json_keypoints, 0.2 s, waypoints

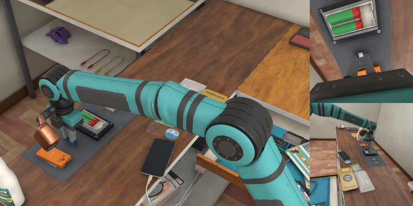R 785 519 796, 0 0 -100, -85 -52 0, 19. Camera -148 598 1772, 68 -27 -68, -38 -92 -1
{"arm": {"points": [784.8, 519.1, 915.6, 801.9, 529.5, 795.7, 768.3, 509.1, 795.5]}}

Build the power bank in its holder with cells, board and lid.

{"arm": {"points": [786.5, 518.7, 908.7, 802.4, 529.5, 788.6, 769.1, 508.8, 788.8]}}
